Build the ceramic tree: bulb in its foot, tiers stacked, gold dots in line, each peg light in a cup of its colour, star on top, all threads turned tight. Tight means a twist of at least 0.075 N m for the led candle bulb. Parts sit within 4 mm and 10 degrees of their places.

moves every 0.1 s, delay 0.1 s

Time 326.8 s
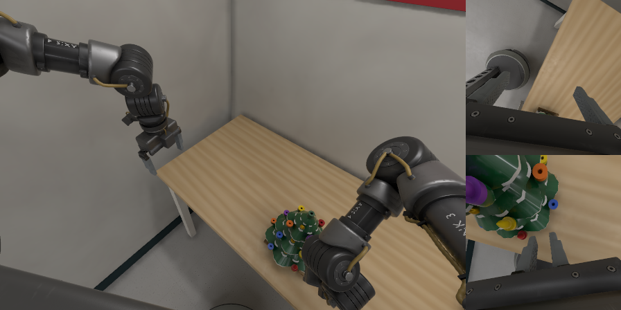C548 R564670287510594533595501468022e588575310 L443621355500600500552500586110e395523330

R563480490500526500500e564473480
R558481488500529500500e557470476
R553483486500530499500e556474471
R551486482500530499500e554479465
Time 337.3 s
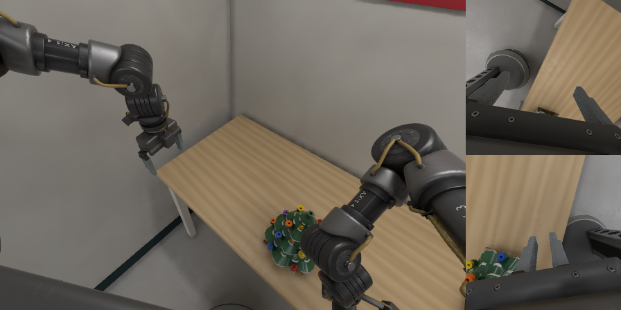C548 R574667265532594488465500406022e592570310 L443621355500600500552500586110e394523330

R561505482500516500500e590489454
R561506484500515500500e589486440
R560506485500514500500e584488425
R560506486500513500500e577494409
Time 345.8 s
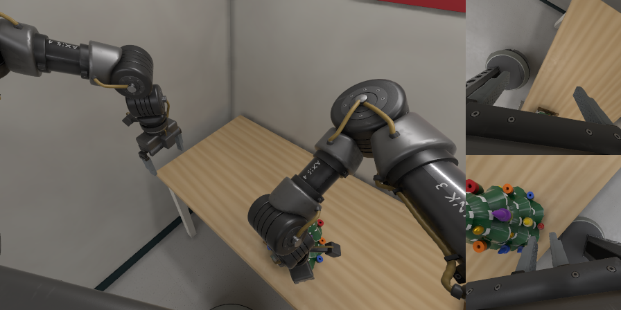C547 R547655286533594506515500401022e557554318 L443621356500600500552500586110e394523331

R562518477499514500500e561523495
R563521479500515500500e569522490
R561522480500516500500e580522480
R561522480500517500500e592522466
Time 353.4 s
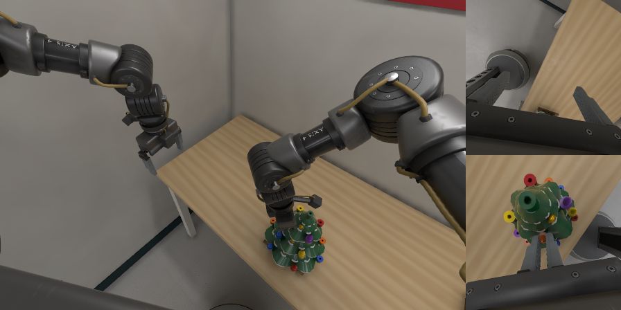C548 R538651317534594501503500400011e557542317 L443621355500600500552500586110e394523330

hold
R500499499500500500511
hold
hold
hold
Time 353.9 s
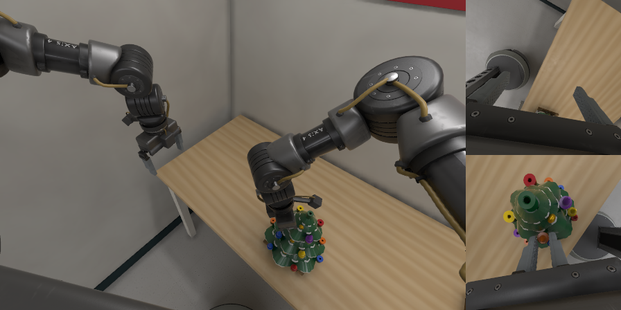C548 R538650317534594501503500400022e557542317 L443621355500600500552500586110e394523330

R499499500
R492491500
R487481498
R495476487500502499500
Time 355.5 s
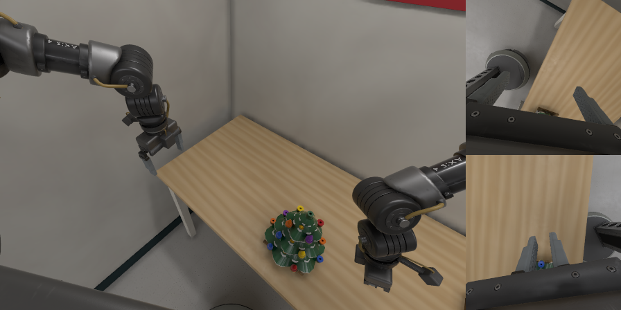C548 R592654277529594483450500414022e616549299 L443621355500600500552500586110e394523330

R555525471500514499503e564528438
R554524471500514499500e557523432
R553524471500513500500e550519426
R553524469500512500500e541518423
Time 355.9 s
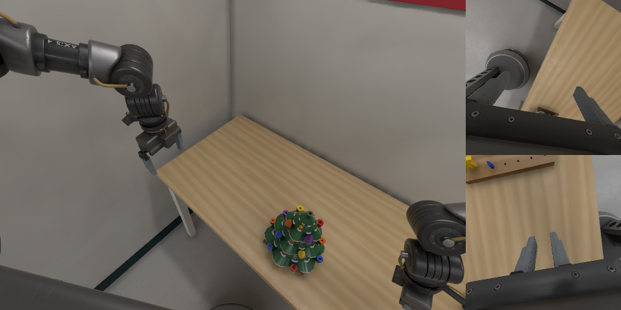C548 R615665265525594476433499426025e641560269 L443621355500600500552500586110e394523330

R553523469501511499500e530516426
R554523468501509499500e522513429
R554522468500507500500e514508439
R553521467500504500500e509503448
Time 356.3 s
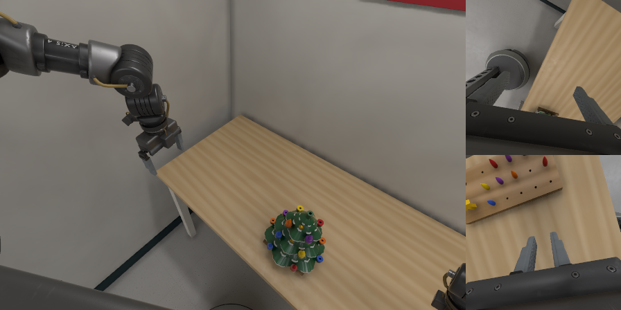C548 R639675251522594473423500436025e651565240 L443621355500600500552500586110e394523330

R552520467e505501457
R552520466e503499466
R550518468e502497475
R540515473e500501486
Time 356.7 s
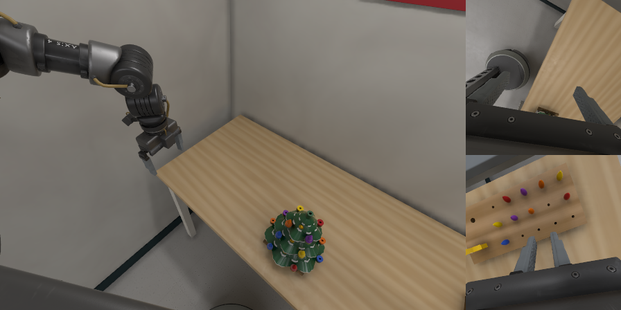C548 R662684237522594473422500437025e653565225 L443621355500600500552500586110e394523330

R528512481e500500492
R514506490
R504501498
hold
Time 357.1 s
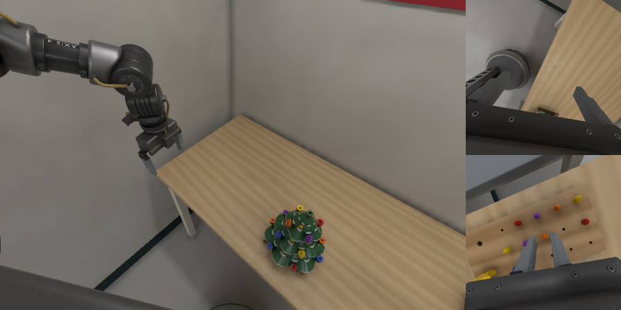C548 R670687231522594473422500437025e653565223 L443621355500600500552500586110e394523330

hold
R498514500
R498527501e496520513
R498524501
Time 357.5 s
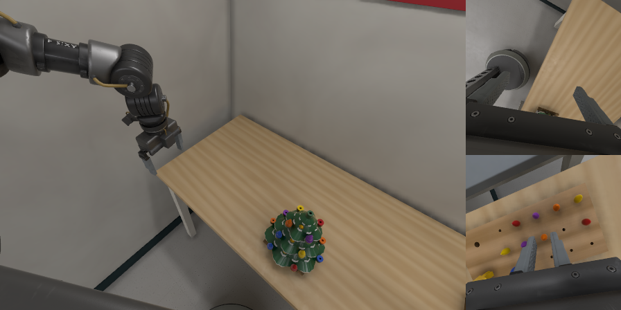C548 R669693232522594473422500437025e653570227 L443621355500600500552500586110e394523331

R500513500500500500484
R500505501
hold
hold
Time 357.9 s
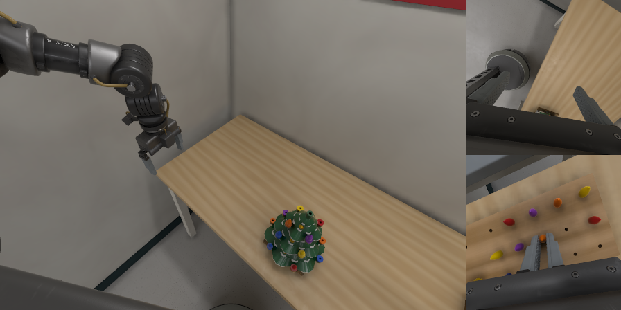C548 R669696232522594473422500437011e652573228 L443621355500600500552500586110e394523330

R500498499
R500488499
R497478502500500500497
R487477515
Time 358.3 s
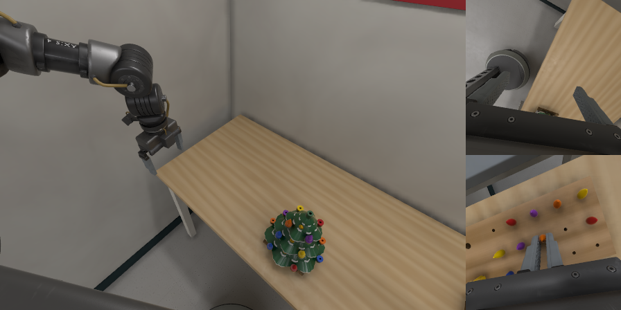C548 R668692232522594474422500437011e652569225 L443621355500600500552500586110e394523330

R475481529
R466484541500499501500
R462484546
R460484547499499500500
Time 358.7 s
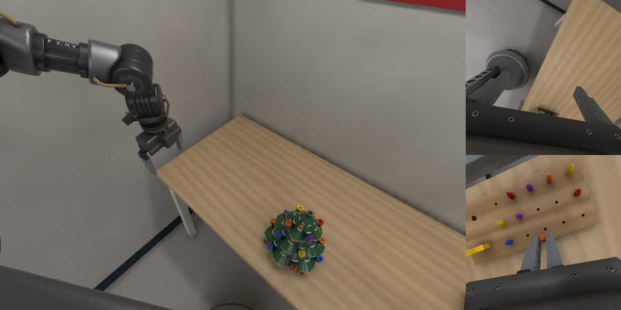C548 R655684248521594474423500436011e652568232 L443621355500600500552500586110e394523330

R460484546499498500500e493504541
R460483546500498500500e490503545
R460483545
R460484546500499500500e484501549
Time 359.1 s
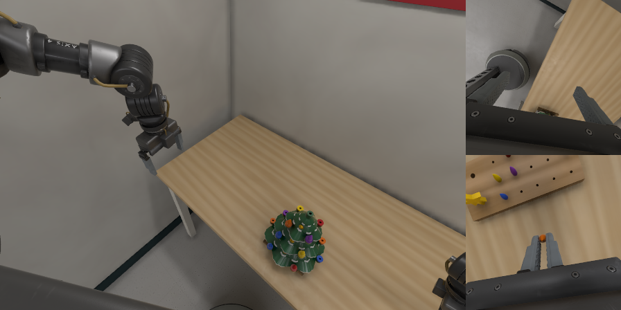C548 R638677268522594475424500435011e648570250 L443621355500600500552500586110e394523330

R459484546e480494555
R459483546500498500500e475487559
R460482546e471482558
R460482544499498500500e468484553
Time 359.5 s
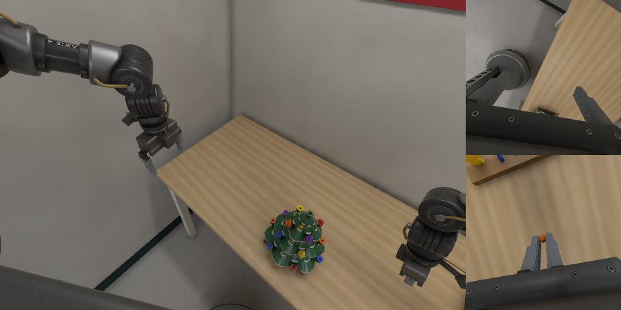C548 R621669287523594475426500433011e638565274 L443621355500600500552500586110e394523330

R458482544e463482552
R459483543500499500500e461484547
R458483544500498500500e458483543
R458483543e456485539
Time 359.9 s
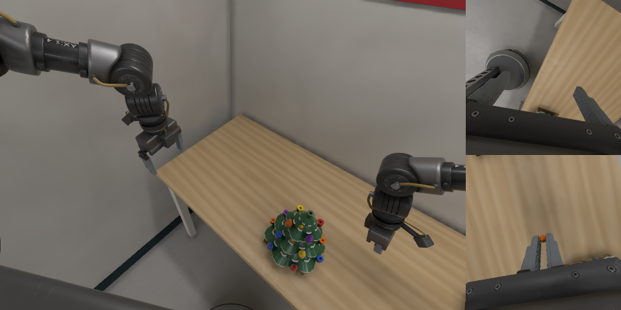C548 R603661307524594475428500431011e621557295 L443620355500600500552500586110e394523330

R457483542500499500500e454485535
R455484542501499500500e450483533
R454485541500498501500e449486530
R453487539500498501500
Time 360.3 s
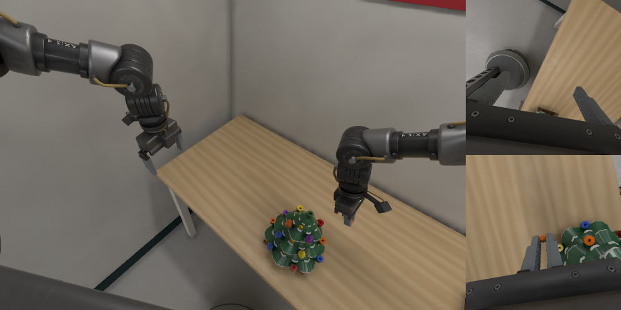C548 R583655325524594475429500430011e600551309 L443621355500600500552500586110e394523330

R451488537
R448491534500499500500e440496520
R447495531e435499515
R444502526501498500500e435506510
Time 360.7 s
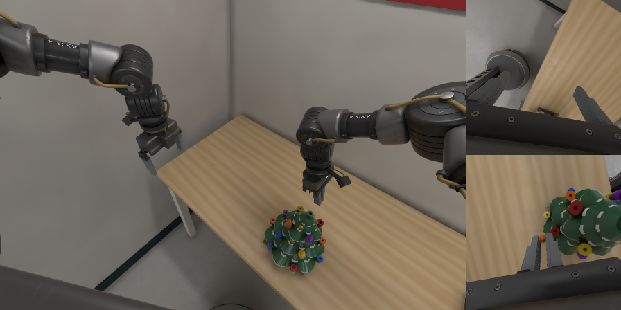C548 R561651340524594476430499429011e574550317 L443621355500600500552500586110e394523330

R443510517e438517505
R444521507e442526501
R451532496
R464539487
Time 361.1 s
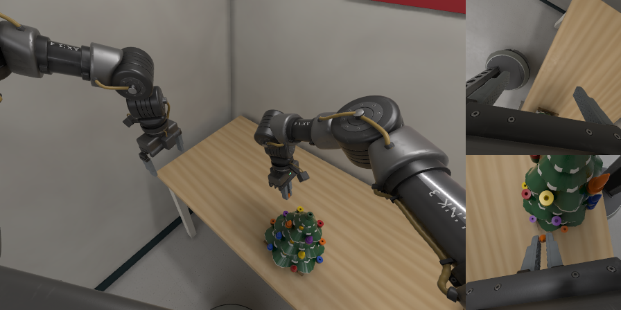C548 R538660343524594476431500428011e549561317 L443621355500600500552500586110e394523330

R477540483
R491537481500500500500
R501529484
R504516491
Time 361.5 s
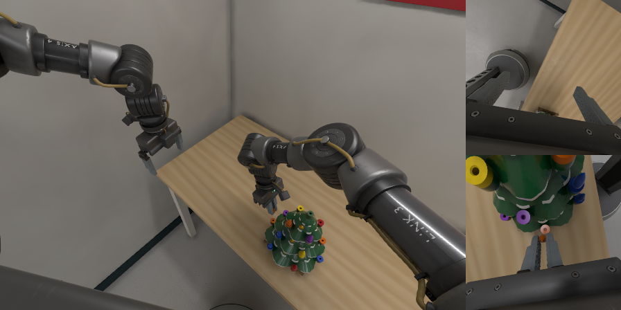C548 R532675336525594476431500428011e545572314 L443621355500600500552500586110e394523330

hold
hold
hold
hold
